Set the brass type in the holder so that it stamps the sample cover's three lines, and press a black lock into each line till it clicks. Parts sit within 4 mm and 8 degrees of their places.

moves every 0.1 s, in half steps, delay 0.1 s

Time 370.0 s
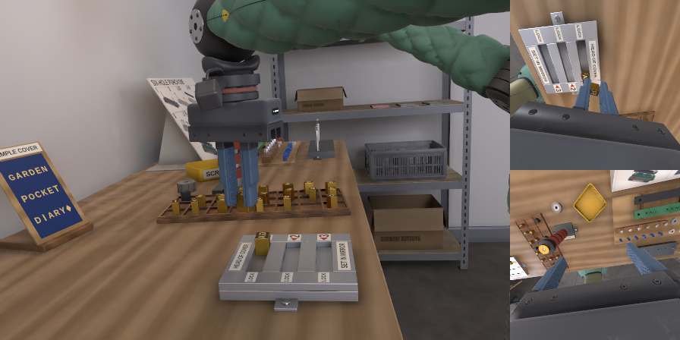C511 R490475525500600500508500600110e586445605 L500536381500600501406500534017e582480282

L514538482498470499500
L506528500500484500500
L504518506
L503508503500498500500
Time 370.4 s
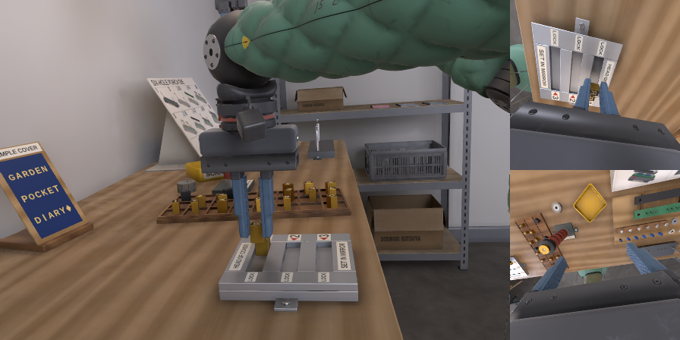C511 R490475525500600500508500600110e586445605 L503544377500600500401500514017e584483280

hold
hold
hold
hold
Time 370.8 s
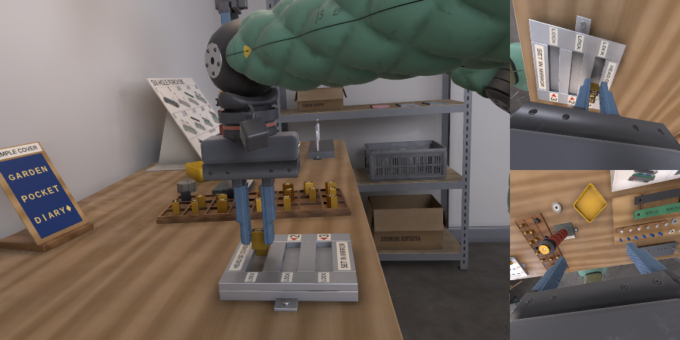C511 R490475525500600500508500600110e586445605 L503545377500600500401500514017e584483280

hold
L503498503
L502496507
L502496507
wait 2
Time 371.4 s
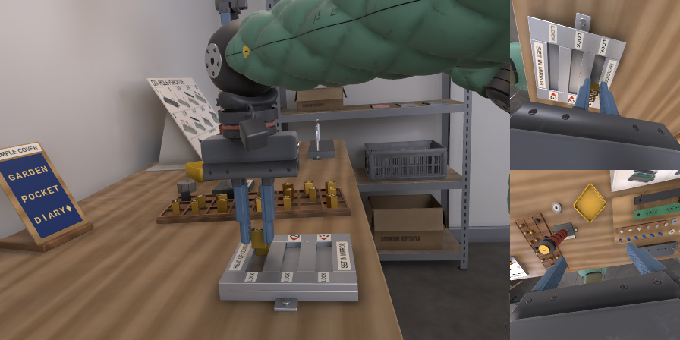C511 R490475525500600500508500600110e586445605 L503545378500600500401500514017e584483281

hold
L503500503
L503504505
L503506505
L503508503
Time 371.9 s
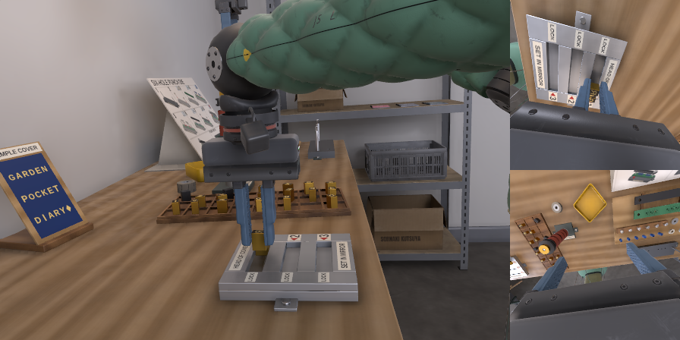C511 R490475525500600500508500600110e586445605 L503546379500600500401500514017e583483281

L501508503
L501508503
L503506503
L503502503
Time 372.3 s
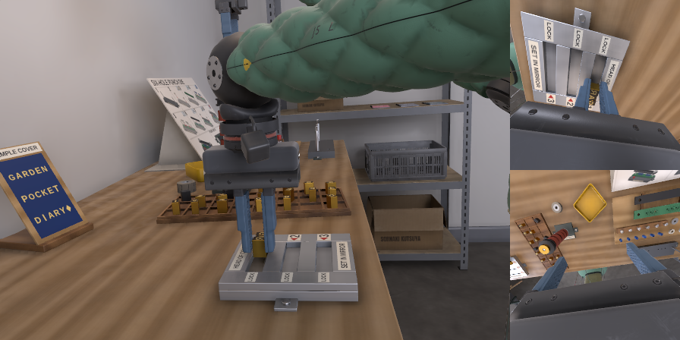C511 R490475525500600500508500600110e586445605 L503548379500600500401500514017e583484281

hold
L501496503
hold
hold
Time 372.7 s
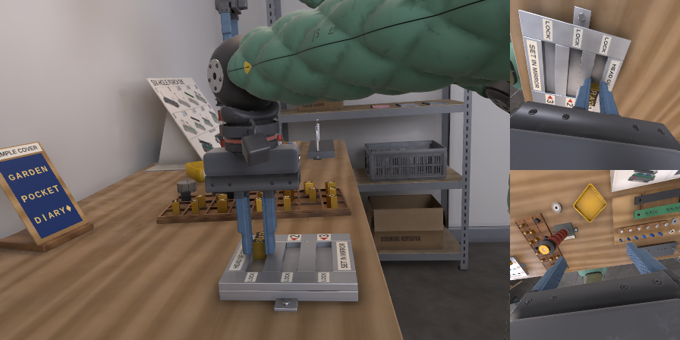C511 R490475525500600500508500600110e586445605 L503549379500600500401500514017e583484281

L501496503500500500512
hold
hold
hold
hold
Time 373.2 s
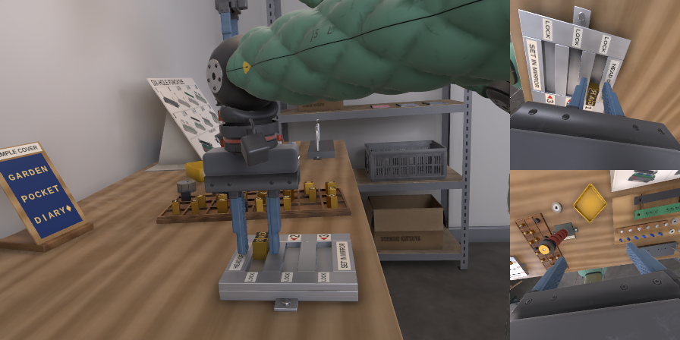C511 R490475525500600500508500600110e586445605 L503549379500600500401500514029e582484281

hold
L504482501e494490504
L505464504499502502500e493484508
L511446516499512502500e487480515
L520440536500526500500e479478520
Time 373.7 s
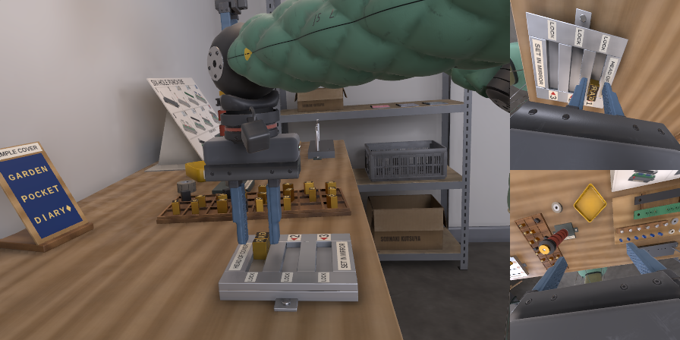C511 R490475525500600500508500600110e586445605 L504543380500600500402500518029e583482281

L536452564500540500500e468476527
L549472588500548500500e457476536
L556488600500552500500e448478544
L557494603500556500500e441480550
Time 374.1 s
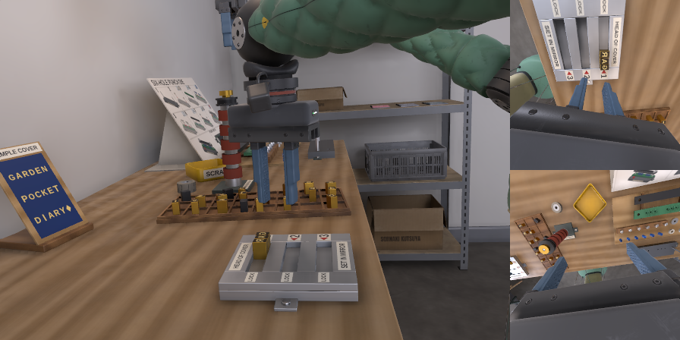C511 R490475525500600500508500600110e586445605 L511536394500600500410500544029e579477285

L560496606500558500500e437480557
L559498603500556500500e436482561
L557500601500556500500e435484565
L554502593500554500500e436488565
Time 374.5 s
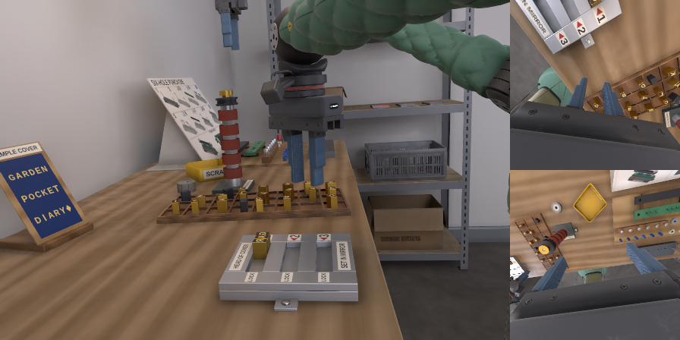C511 R490475525500600500508500600110e586445605 L524536416499600500437500578029e567472296

L545510580500548500500e443496559
L536520564501540498500e452502551
L522526535501526498500e467514531
L509526511502516501500e481522513
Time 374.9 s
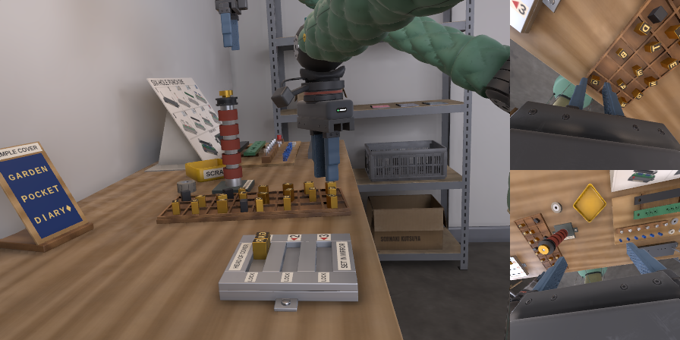C511 R490475526500600500508500600110e586445605 L532540432500600499466501594029e556470308

L504518501e491518503
L503510499
hold
hold
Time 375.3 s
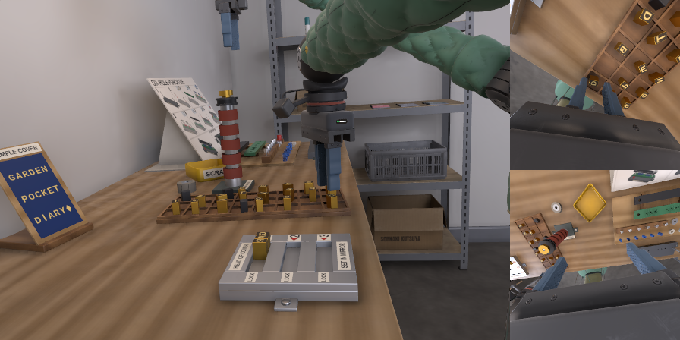C511 R490475526500600500508500600110e586445605 L533543433500600500470500595029e554472310

hold
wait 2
L501500496
hold
hold
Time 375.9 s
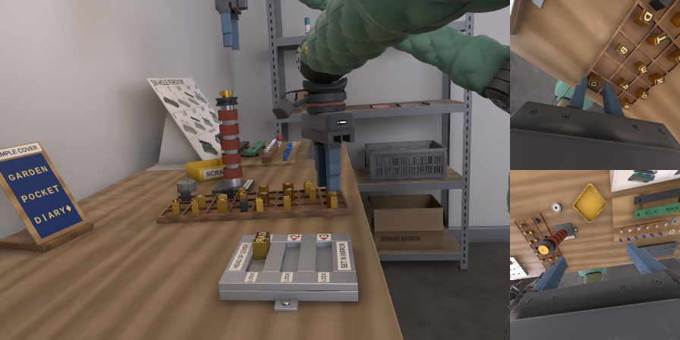C511 R490475526500600500508500600110e586445605 L533544432500600500470500595029e555472309

L503496499
hold
L502500501
L502510501
L502518501500498500500
L503522499
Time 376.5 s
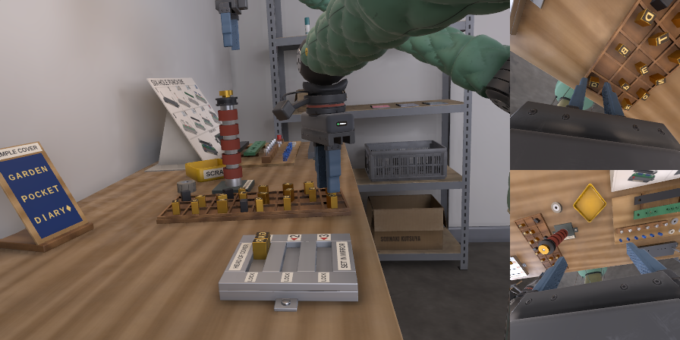C511 R490475526500600500508500600110e586445605 L533545432500600500470500595029e554473309

L503522499
L503516499
L502508501
hold
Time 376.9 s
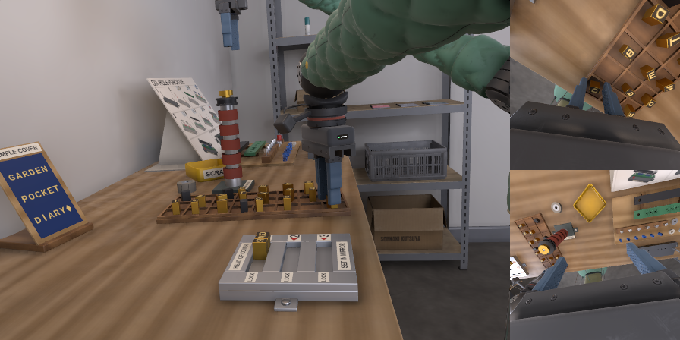C511 R490475526500600500508500600110e586445605 L533550432500600500469500595029e553476309

hold
L502496501500500500471
hold
hold
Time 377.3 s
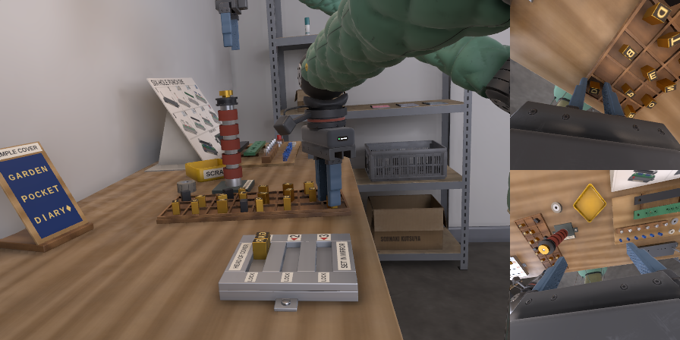C511 R490475526500600500508500600110e586445605 L533550432500600500469500595019e553476309

hold
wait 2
L503482499
L503464499e503486503
L499444491e511478497
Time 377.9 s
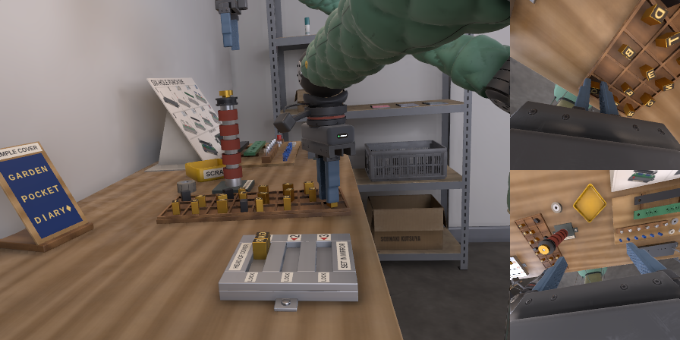C511 R490475526500600500508500600110e586445605 L533548432500600500469500595017e554475309

L490432478500498500500e521476488
L476434452500486500500
L463450427500474500500
L457474408500462500500
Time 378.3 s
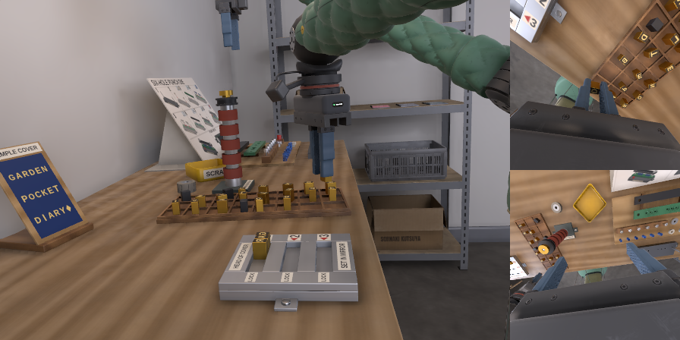C511 R490475526500600500508500600110e586445605 L529535425500600500463500593017e560470305

L451488400500452500500e552520445
L449496399498448499500e547518452
L450496402498446499500e543522457
L452498402499444502500e542524461
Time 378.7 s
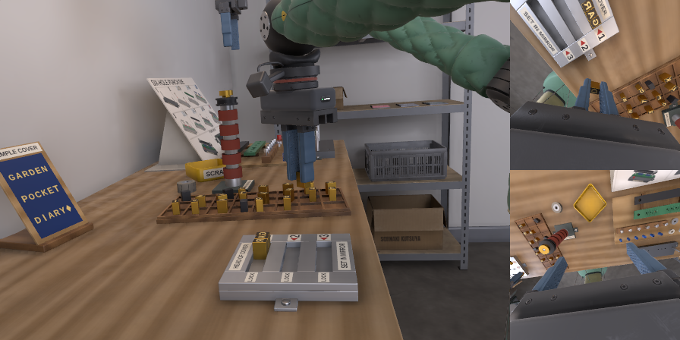C511 R490475525500600500508500600110e586445605 L518533404501600500433500574017e572474292

L451498400499444502500e541520465
L453502405497446501500
L455512412498446499500
L465530434500450500500
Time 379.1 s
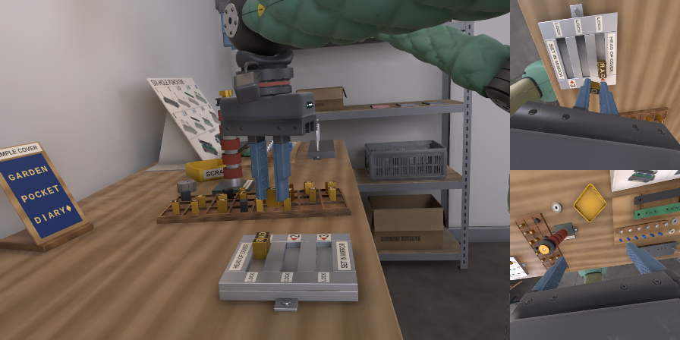C511 R490475525500600500508500600110e586445605 L506535381500600500407500536017e584480281

L476542456499458502500
L489542482497474501500e494512500
L498532499497486501500e487504506
L502516507500494500500e487502506
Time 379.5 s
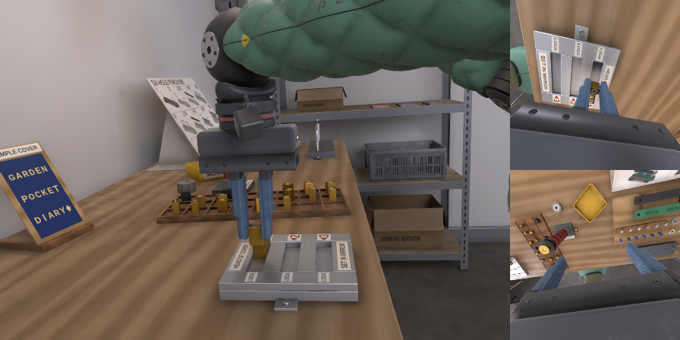C511 R490475525500600500508500600110e586445605 L502543375500600500401500516017e585483280

L503506505
hold
hold
hold
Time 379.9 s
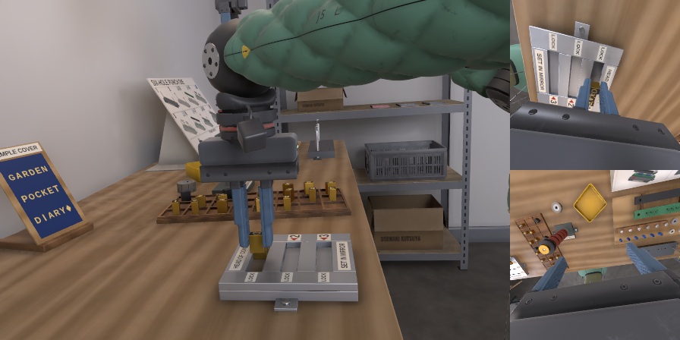C511 R490475525500600500508500600110e586445605 L502545375500600500401500514017e585483280

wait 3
L503496503
L503496505
hold
hold
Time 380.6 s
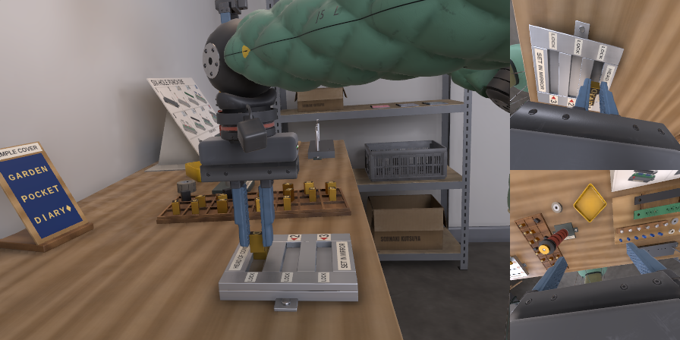C511 R490475525500600500508500600110e586445605 L502545376500600500401500514017e585483280

hold
L504498501
L503502503
L503506505
L503508505
L503508503
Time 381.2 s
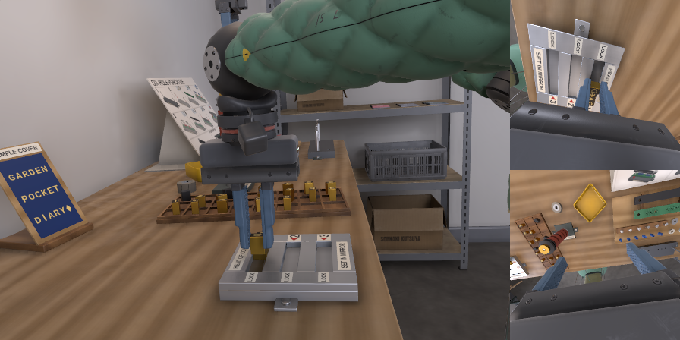C511 R490475525500600500508500600110e586445605 L502546376500600500401500514017e584484280

L503508503
L503508503
L503504505
hold
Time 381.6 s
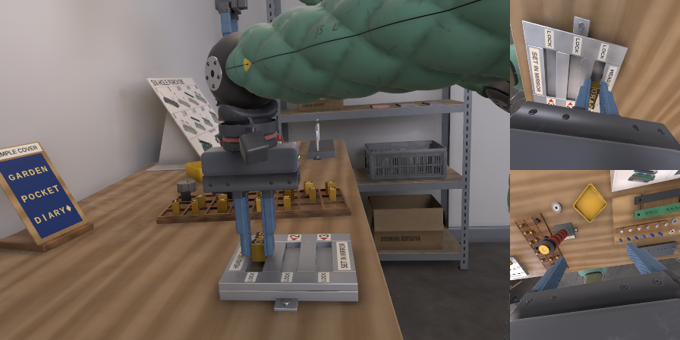C511 R490475525500600500508500600110e586445605 L503549377500600500401500514017e584485280

hold
hold
L502496501499498502512
hold
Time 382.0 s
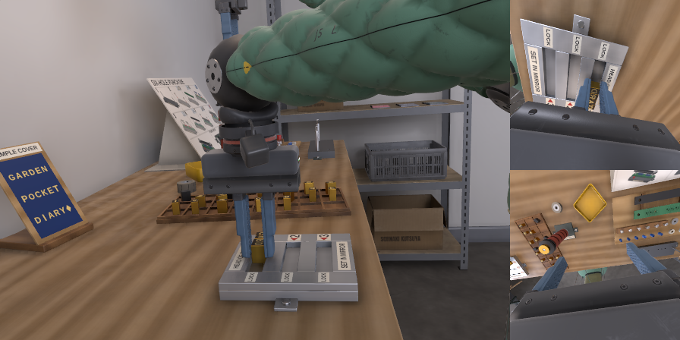C511 R490475525500600500508500600110e586445605 L503549377500600500401500514017e584485280

L502496501500500500500
hold
hold
hold
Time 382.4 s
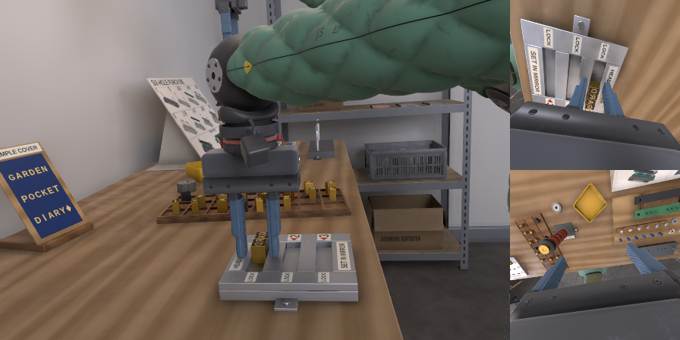C511 R490475525500600500508500600110e586445605 L503549377500600500401500514029e584485280

L504482501
L504464506500502500500
L506448521500514500500e482478517
L507442542500530500500e470470526
L512452573500550500500e454468538
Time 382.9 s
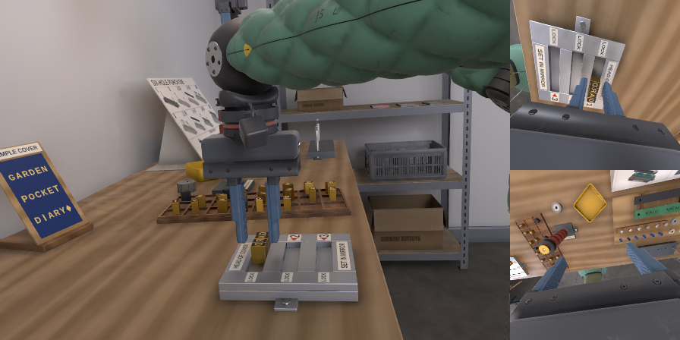C511 R490475525500600500508500600110e586445605 L503541379500600500402500521029e582481282

L518468599500566500500e437472551
L521486610500576500500e428480559
L520494614500582500500e424484566
L521498616500586500500e422486571
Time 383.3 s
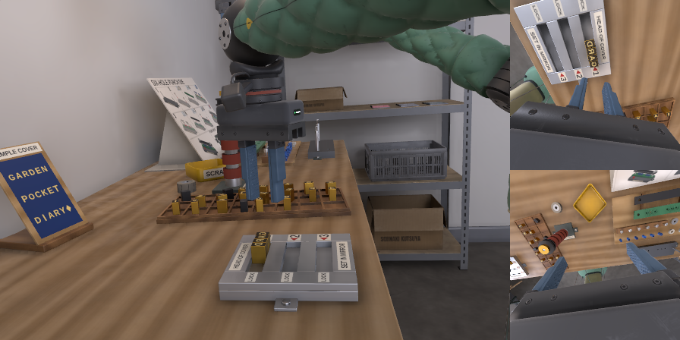C511 R490475525500600500508500600110e586445605 L507536400500600500424500565029e569475293

L523496617500586500500e423486576
L523496615500586500500e423492580
L523496617502588501500e424496584
L520502612502586501500e428504586
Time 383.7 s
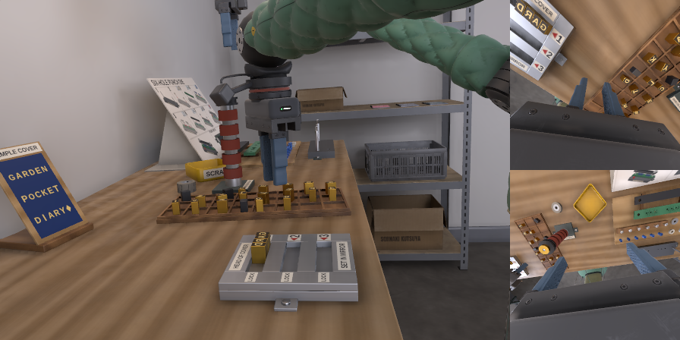C511 R490475525500600500508500600110e586445605 L510536422500600499471501596029e558472305

L519504607500584500500e431506587
L518512588500568500500e443510576
L513518570502552501500
L508524540502532501500
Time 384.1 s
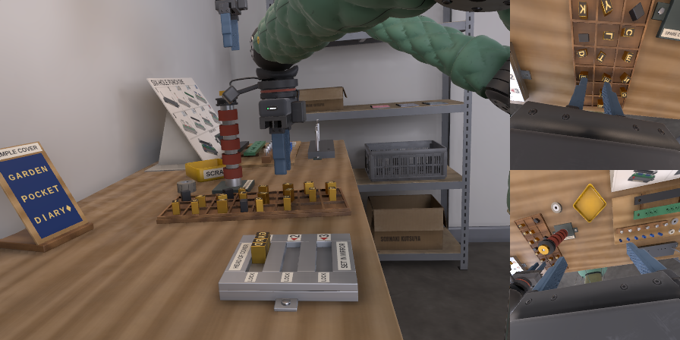C511 R490475526500600500508500600110e586445605 L514537444500600499529501596029e545472322

L504526514500516500500
L502518501500506500500
L503510499502502501500
hold
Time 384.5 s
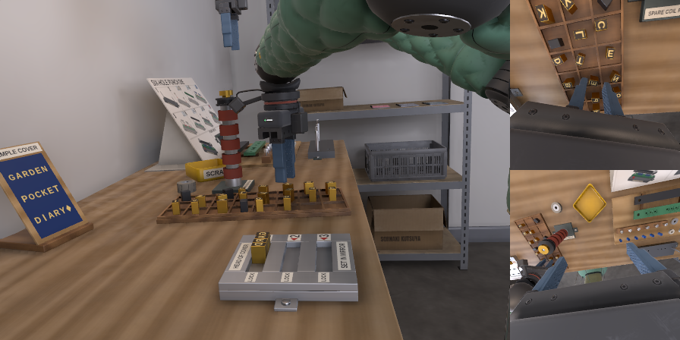C511 R490475526500600500508500600110e587445605 L515543450500600499545501590029e541475327

hold
hold
hold
L501498496
L502498494
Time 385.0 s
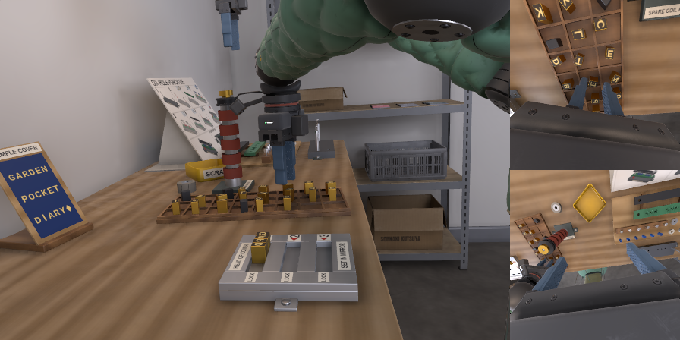C511 R490475526500600500508500600110e587445605 L515543450500600500545500590029e541475327

L502498494
hold
hold
L503510499
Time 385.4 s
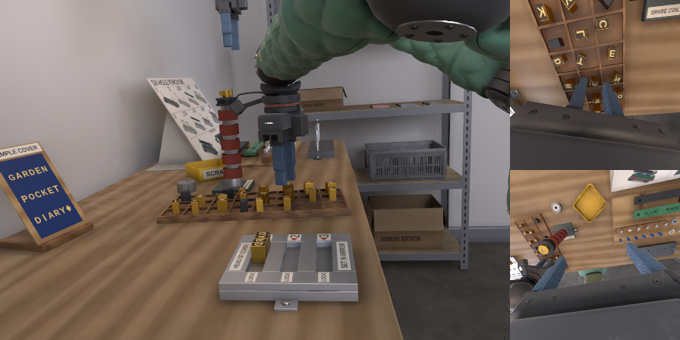C511 R490475526500600500508500600110e586445605 L515543449500600500544500590029e542476326

L503520499
L501524498e491516508
L501520498e493508508
L503514499e493510508
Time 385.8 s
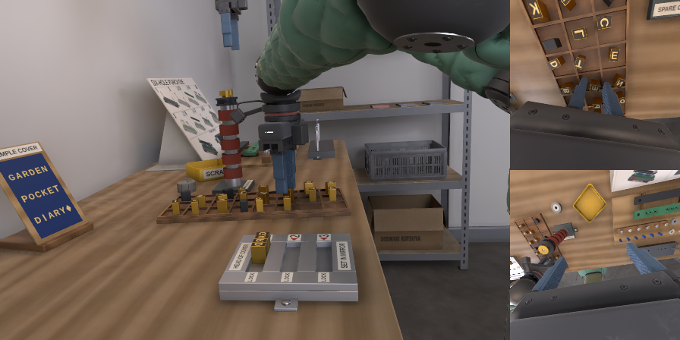C511 R490475526500600500508500600110e586445605 L515548449500600500544500590029e541477326

L502506501
hold
L503498499
L503498499500498500471
hold
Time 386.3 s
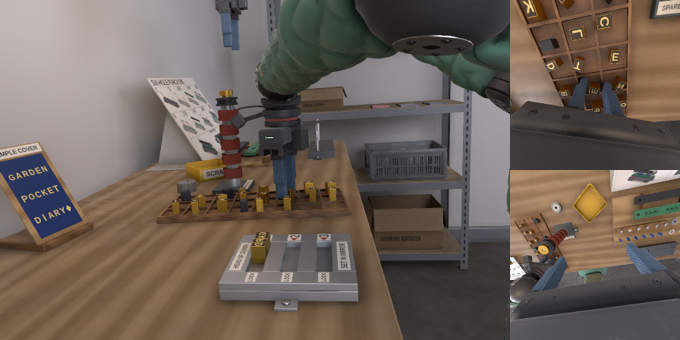C511 R490475526500600500508500600110e586445605 L515550449500600500544500590029e541478326

L503498499500500500500
hold
hold
hold
L503482499
